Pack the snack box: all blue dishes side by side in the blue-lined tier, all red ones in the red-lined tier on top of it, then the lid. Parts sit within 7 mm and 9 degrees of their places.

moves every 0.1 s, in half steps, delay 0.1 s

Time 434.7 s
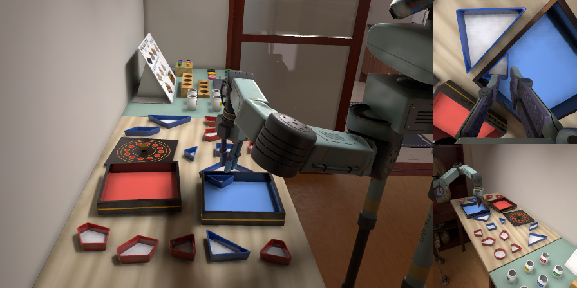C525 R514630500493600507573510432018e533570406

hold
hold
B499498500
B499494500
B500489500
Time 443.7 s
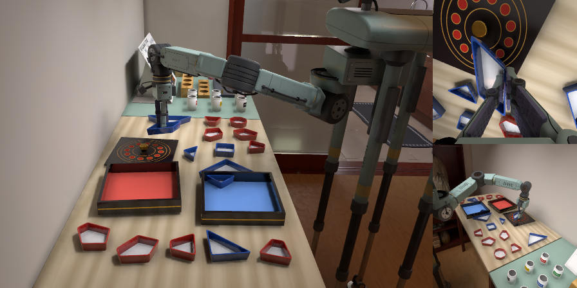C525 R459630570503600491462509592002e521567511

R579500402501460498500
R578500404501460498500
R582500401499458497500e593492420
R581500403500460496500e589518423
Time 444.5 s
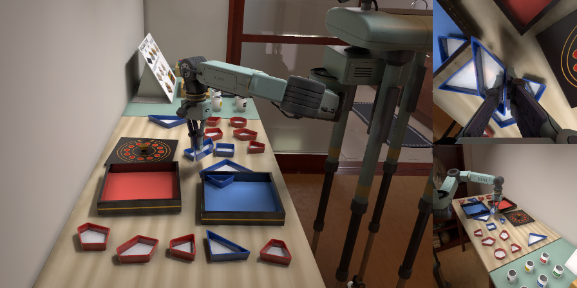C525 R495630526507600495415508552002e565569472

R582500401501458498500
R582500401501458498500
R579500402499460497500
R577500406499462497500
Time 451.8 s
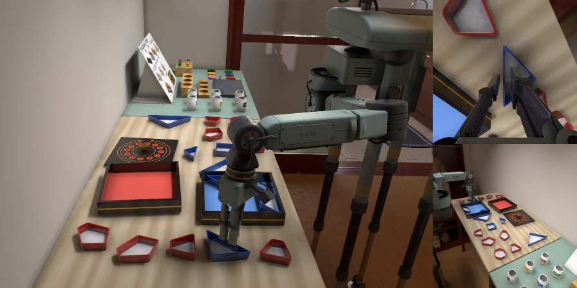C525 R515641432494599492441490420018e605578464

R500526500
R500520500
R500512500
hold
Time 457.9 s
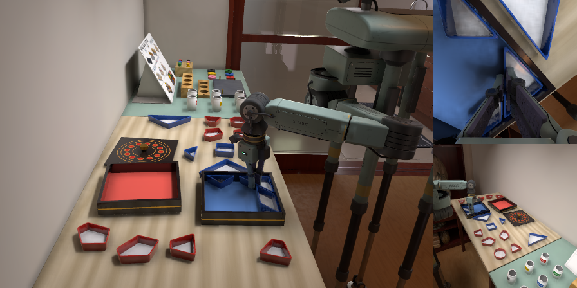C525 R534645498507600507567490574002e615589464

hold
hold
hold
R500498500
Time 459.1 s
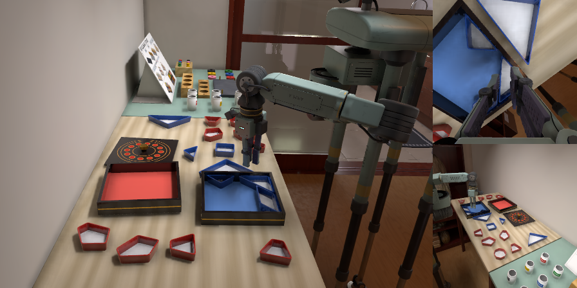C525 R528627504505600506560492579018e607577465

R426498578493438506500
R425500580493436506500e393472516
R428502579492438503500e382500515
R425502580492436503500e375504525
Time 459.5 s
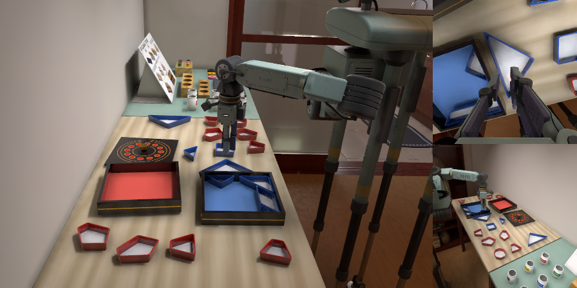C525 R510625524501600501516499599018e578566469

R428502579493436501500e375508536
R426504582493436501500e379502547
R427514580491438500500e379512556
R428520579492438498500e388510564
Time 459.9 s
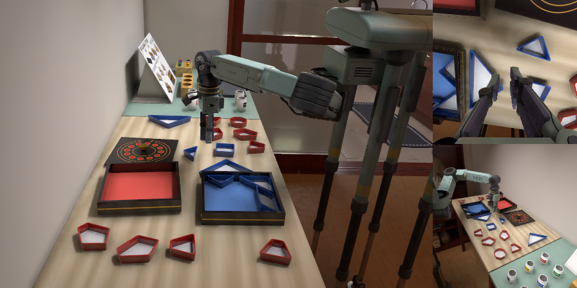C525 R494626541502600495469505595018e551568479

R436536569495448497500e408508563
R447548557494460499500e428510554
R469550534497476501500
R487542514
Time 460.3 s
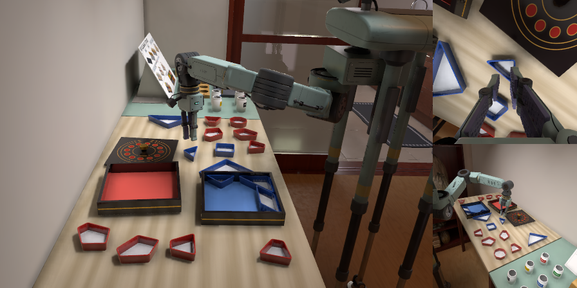C525 R483633554506599492441510580018e537569490

R497524501
hold
hold
R501500498500500500500
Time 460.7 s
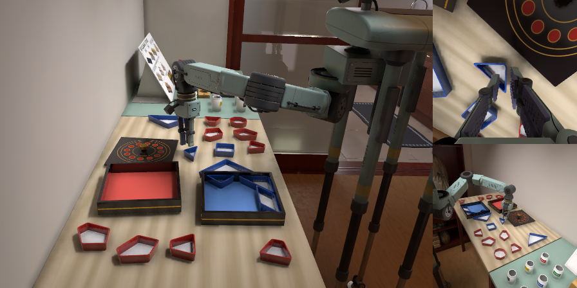C525 R481639556506600492438510577018e535572491

hold
hold
R499508497
R499518497
R499526497500502500500
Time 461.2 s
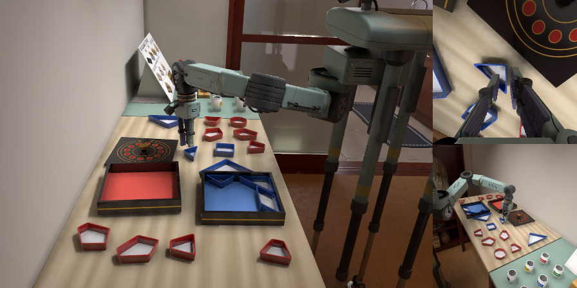C525 R481641555506600492437510577018e535572490

R500528500
R500524500
R500520500
R500512500
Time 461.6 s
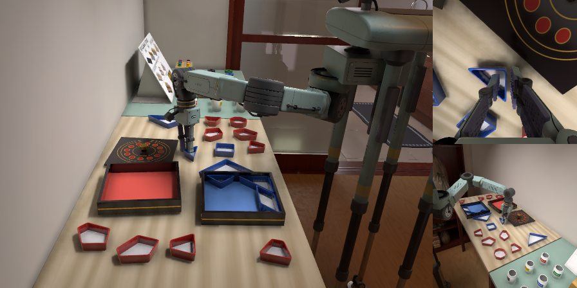C525 R481646555506600492438510578018e534575490

hold
hold
R500498500500500500482
hold
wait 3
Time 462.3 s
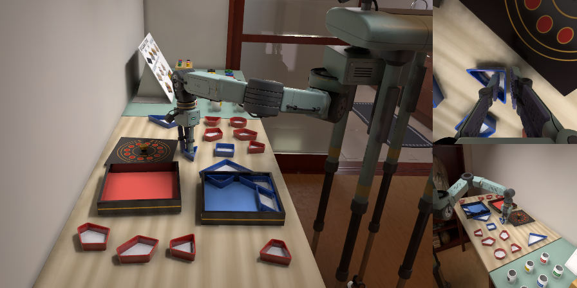C525 R481646555506600492438510578018e534575490

hold
hold
hold
hold
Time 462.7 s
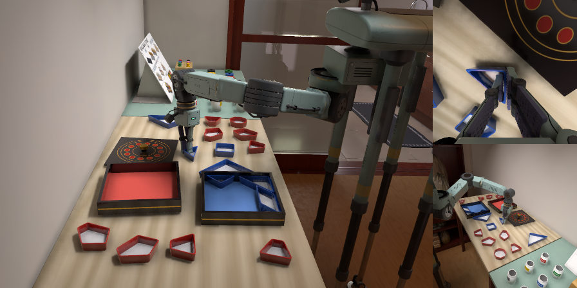C525 R481646555506600492438510578003e534575490

hold
hold
hold
hold
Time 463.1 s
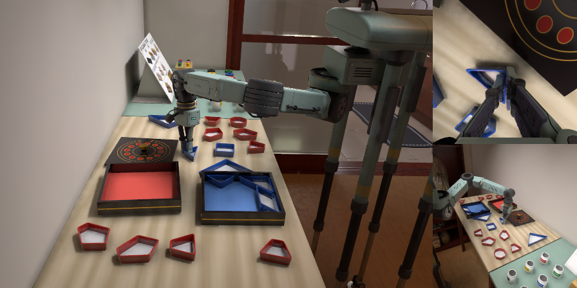C525 R481646555506600492438510578002e534575490

hold
R501484498
R505466494
R516448475500498500500
R534442452
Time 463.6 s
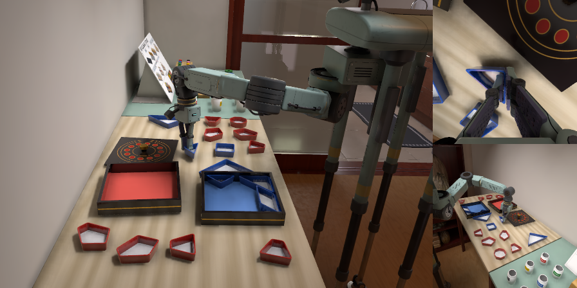C525 R482642554506600492438510578002e535573490

R549450428501496498500
R559466413501494498500
R563480408501492498500
R563490408499492497500e597504449
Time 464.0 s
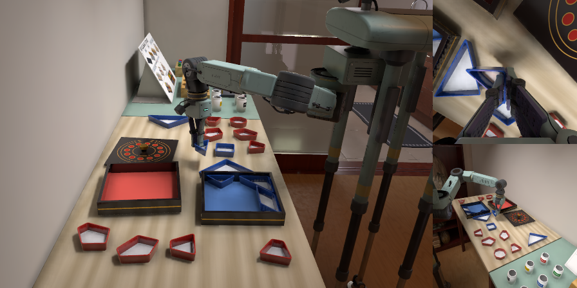C525 R493632538506600493435509576002e550568480

R564496406499494497500
R565500405499494497500
R564500406498494499500
R565500405500492500500
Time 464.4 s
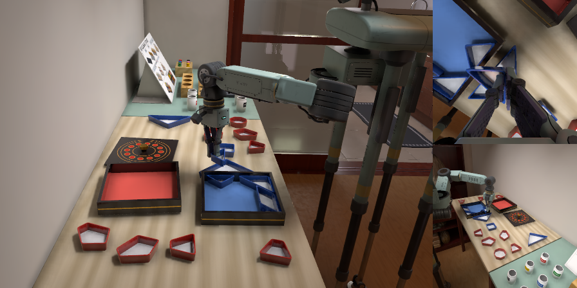C525 R506631518507600493432510572002e572569470

R564500406500492500500
R563502408499494497500
R561504414499496497500
R554504419498496499500
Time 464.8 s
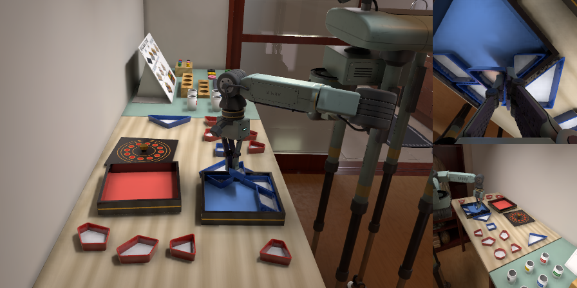C525 R520631498507600494428510569002e596572466

R539510441
R524514463498498499500
R510510483
hold
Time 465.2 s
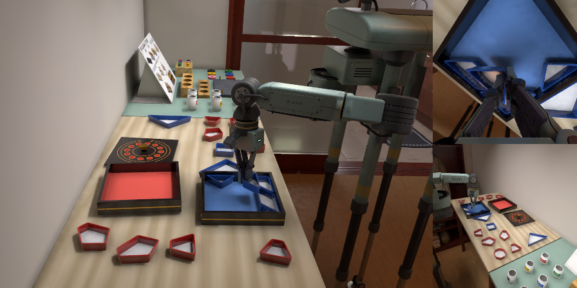C525 R528634486507600493427510568002e610575466

hold
hold
R501504503
R501512503e500514496
R500522500
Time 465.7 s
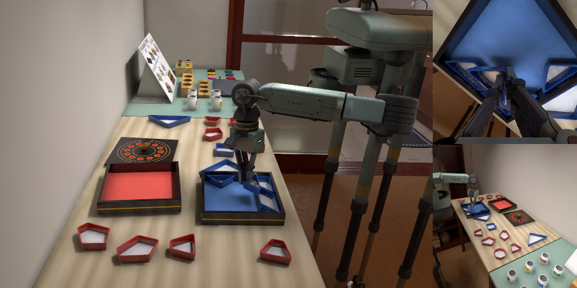C525 R528634486507599493427510568002e610575466

R500530500
R500532500500502500500
R499532502
R500526500
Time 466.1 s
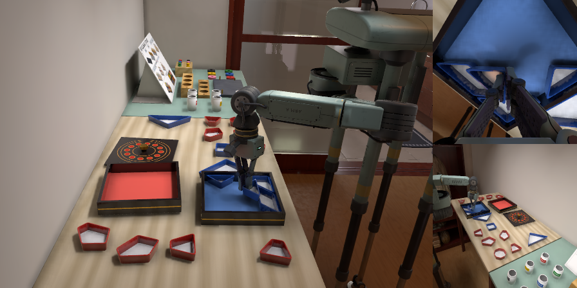C525 R528641486507599493427510568002e610579465

R500520500
R500510500
hold
hold
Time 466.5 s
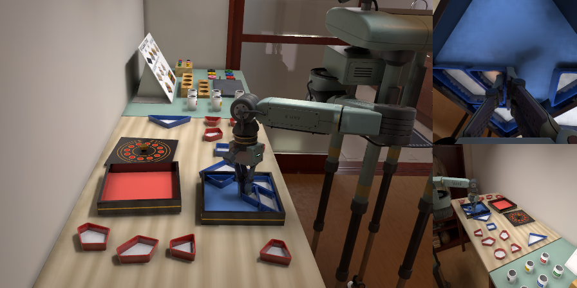C525 R528644486507599493427510568002e610580464

R500502500502500501512
hold
hold
hold
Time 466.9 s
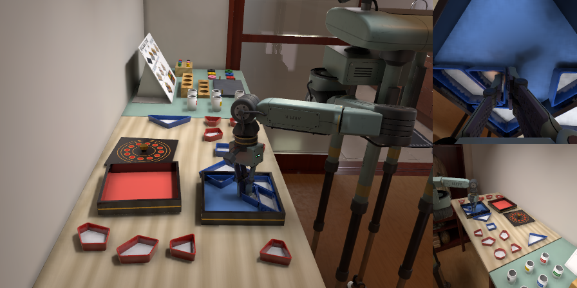C525 R528645486507600494427509568012e610581464

hold
hold
R500490500
R500472500
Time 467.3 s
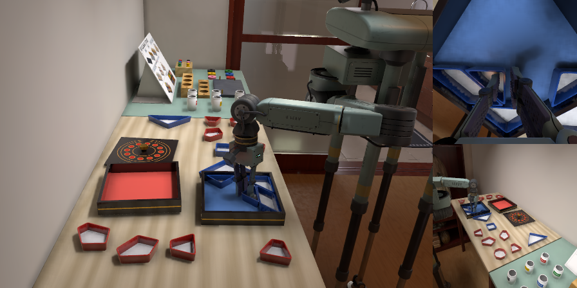C525 R528644486507600494427509568018e610580464

R500448500
R499420502
R487420527
R469446565
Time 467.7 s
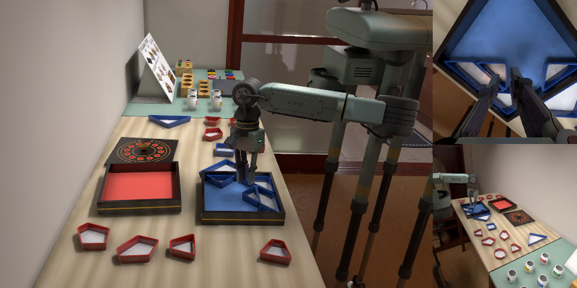C525 R527629489506600494427509568018e609573466

R453476595
R447492608
R448504606501498498500
R451514605
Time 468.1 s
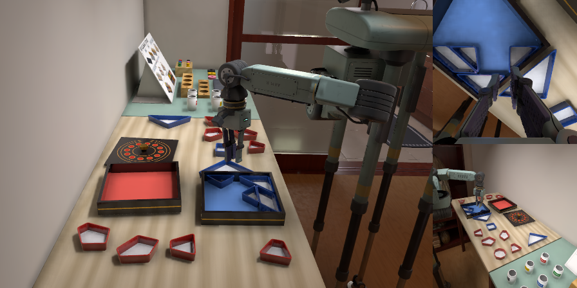C525 R518626507507600493427510568018e595567467

R453528600e397498516
R458544589
R468550562
R482546534
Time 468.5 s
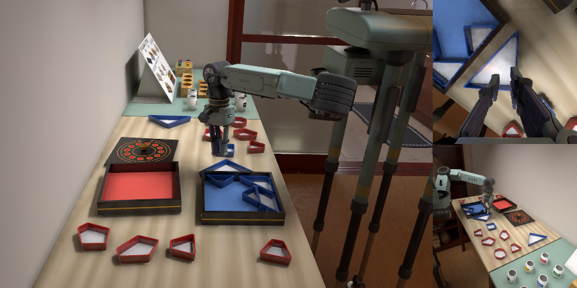C525 R508634529508599493427511568018e569566472

R494532513
R498516504
R500504500
hold
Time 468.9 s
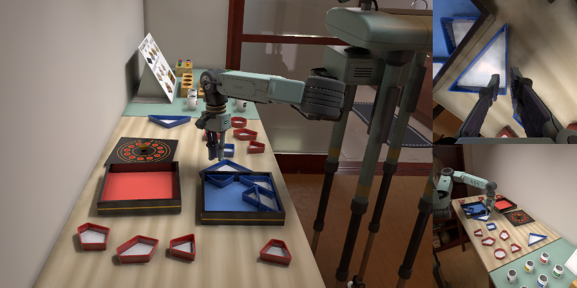C525 R507639530508599494427510568018e567568472

hold
R501508498499500502500
R501518498
R501526498
R500528500
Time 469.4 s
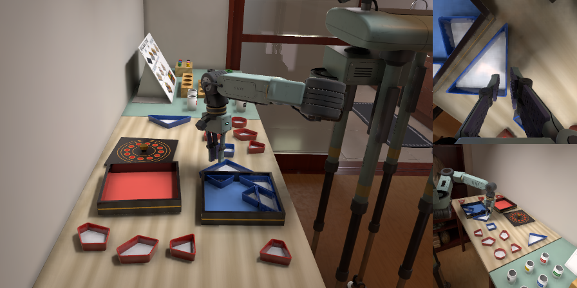C525 R507641530507600493427510568018e567569471

R500524500500502500500
R500518500
R500512500
hold
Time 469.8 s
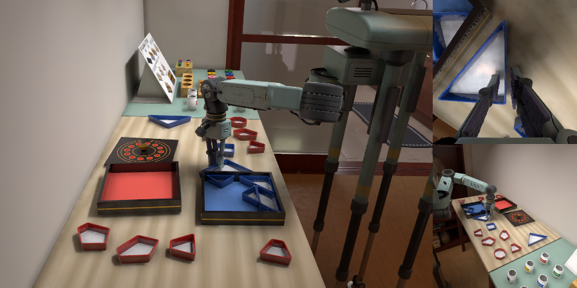C525 R507646530507600493428510568018e566571471

hold
R500498500500500500482
hold
R500500500
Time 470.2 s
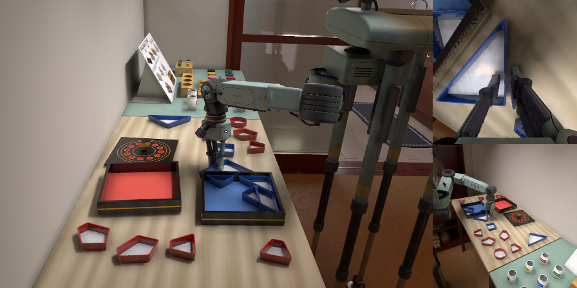C525 R507646530507600493428510568015e566571471

hold
hold
hold
hold
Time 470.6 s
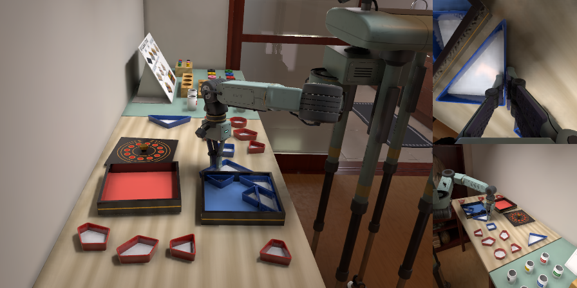C525 R507646530507600493427510568003e566571471

hold
hold
hold
R500482500
R501458498
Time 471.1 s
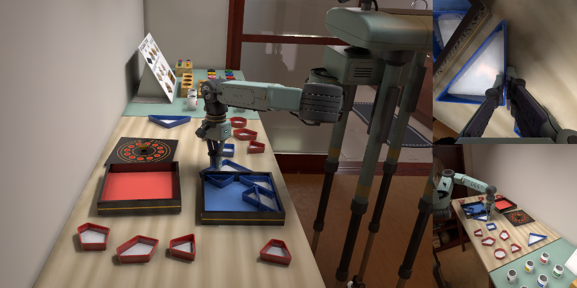C525 R507645530507600493428510568002e566571471

R503430488
R504416473e532488493
R510438436e553510481
R516472399
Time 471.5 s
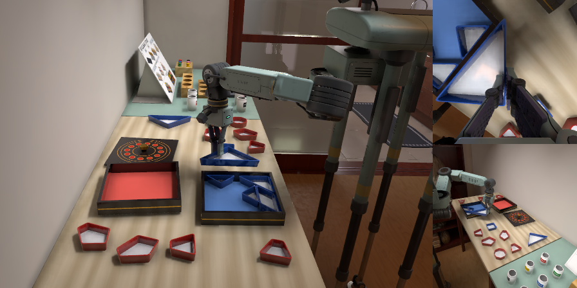C525 R508631526506600494428509568002e571567471

R520490379500498500500
R520496377
R519500381
R520502379
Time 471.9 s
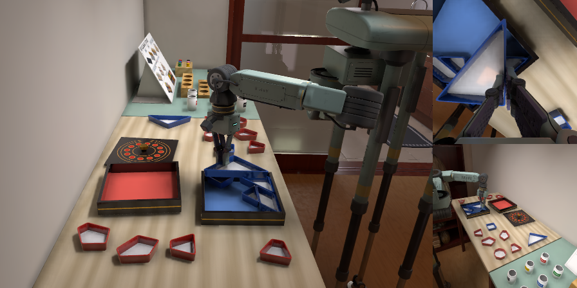C525 R512629498506600494427508568002e592572465

R520506383
R517510398
R513518422
R507524457498500499500
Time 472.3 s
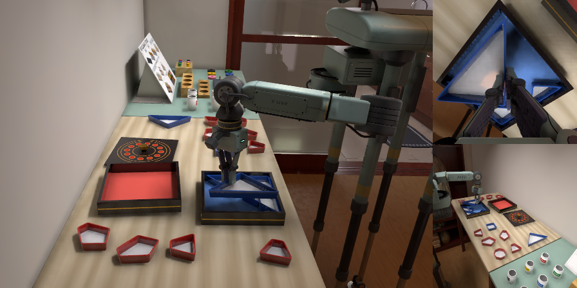C525 R516632476506600494427508568002e601576464

R502516481
hold
R500500500
hold
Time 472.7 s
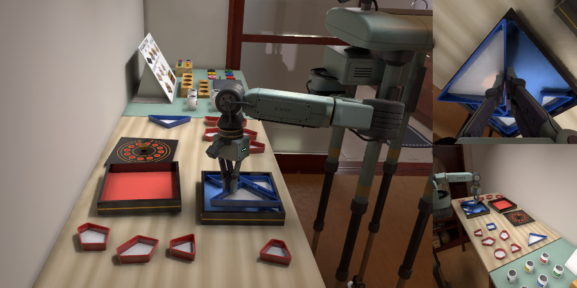C525 R516634473506600494427509568002e602577464

hold
hold
R499504502
R497510501
R498520499
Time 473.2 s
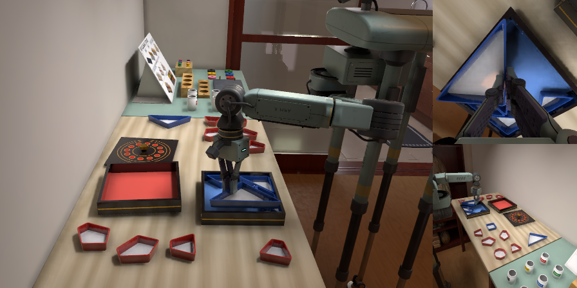C525 R516635473506600494427509568002e601577464

R500528500
R499530502e498522495
R500530500
R500526500
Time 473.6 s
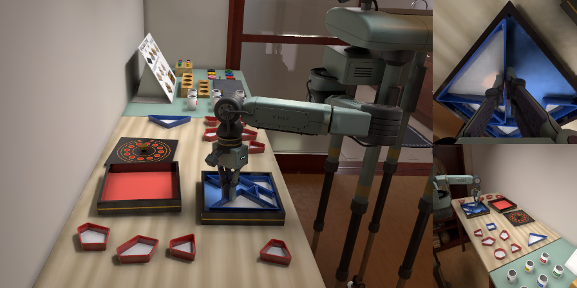C525 R516642473507600494427509568002e601581463

R500520500
hold
R502502501
hold
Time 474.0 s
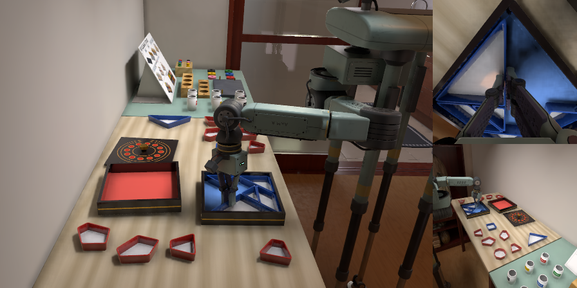C525 R516644473507600494427509568002e601583463

R500500500
R500500500500500500512
hold
R500500500
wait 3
